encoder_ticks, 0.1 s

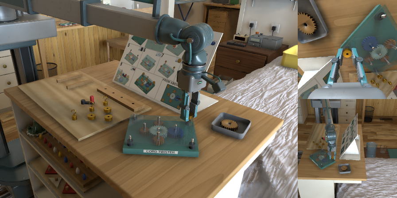R joints -10 85 248 248 0 -86 -163, 986 173 59, 0 0 -100, -12 -99 0, 24. Torso joints 675. Base. Camera 1342 -390 430, -61 66 -44, 73 69 2
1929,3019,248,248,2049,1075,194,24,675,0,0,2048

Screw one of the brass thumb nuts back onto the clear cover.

1929,3019,248,248,2050,1076,575,0,675,0,0,2048
